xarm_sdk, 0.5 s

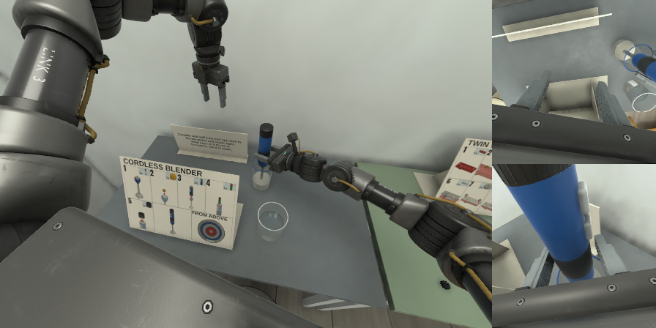R 602 151 214, 36 87 -35, 92 -39 0, 57. L 626 351 373, 0 0 -100, -20 -98 0, 64. Base. Head 22 50. Camera 121 29 727, 60 24 -77, 37 -93 0
right.set_servo_cartesian([602.0, 150.7, 214.2, 179.9, -69.8, 67.4])
right.set_gripper_position(438)
left.set_servo_cartesian([626.0, 351.4, 373.2, -180.0, 0.0, -11.3])
left.set_gripper_position(493)
base.move(0.0, 0.0, 0.0)
head.move(21.9, 50.1)

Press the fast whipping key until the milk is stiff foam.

right.set_servo_cartesian([601.7, 150.2, 222.2, 180.1, -69.9, 67.2])
right.set_gripper_position(511)
left.set_servo_cartesian([626.3, 351.6, 373.1, -180.0, 0.0, -11.3])
